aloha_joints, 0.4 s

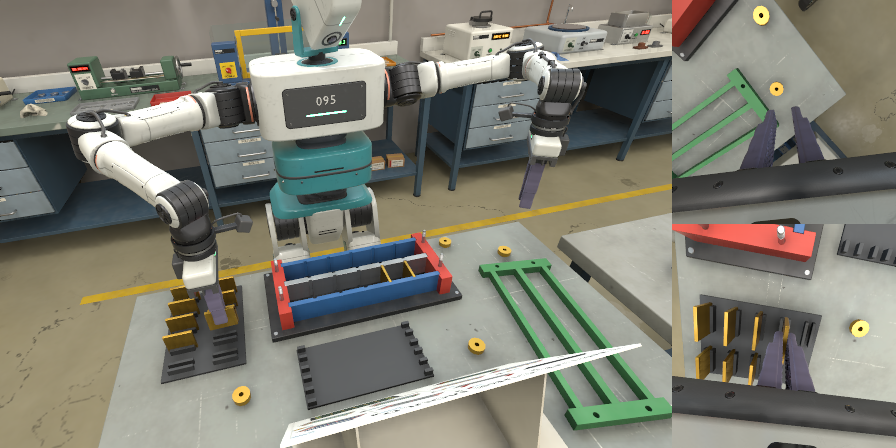R joints 100 53 -105 93 -85 83 -53, 495 -306 903, 0 0 -100, 100 3 0, 5. L joints 126 74 -119 105 100 -94 85, 409 410 983, 0 0 -100, -84 55 0, 23. Torso joints 344. Base. Camera 1024 -175 1464, -79 17 -59, 24 97 -4
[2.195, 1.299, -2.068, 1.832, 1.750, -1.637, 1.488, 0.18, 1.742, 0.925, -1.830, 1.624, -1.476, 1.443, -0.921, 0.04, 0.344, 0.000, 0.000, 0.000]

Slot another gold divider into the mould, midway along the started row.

[2.194, 1.300, -2.069, 1.832, 1.749, -1.635, 1.488, 0.18, 1.839, 0.807, -1.771, 1.666, -1.389, 1.550, -1.093, 0.00, 0.345, 0.000, 0.000, 0.000]
